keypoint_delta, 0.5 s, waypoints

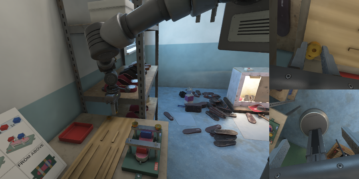R 382 -49 799, 0 100 0, 88 0 48, 110. L -139 414 683, -1 100 1, -23 0 -97, 29. Base. Camera 488, -2 38 92, 100 6 0

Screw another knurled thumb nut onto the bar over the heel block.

R501500499499499501499500501 L557437417534500513468500484 B500500500
